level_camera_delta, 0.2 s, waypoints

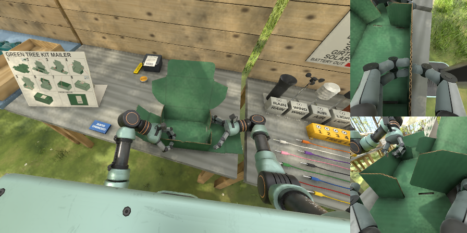R 164 618 330, -98 17 -6, -3 21 98, 126, tips 0 -102 126, 12 102 129, -12 102 129. L -7 608 260, 74 67 -12, -12 -4 -99, 0, tips 0 10 128, 12 -5 129, -12 -5 129. Base. Head 7 56. Camera 661, 0 83 56, 100 0 0

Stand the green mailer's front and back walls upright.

R494505488505505499500t500500500i500500499m500501500 L500508499499500501500t500489493i500509496m500508495 B500500500 E499500
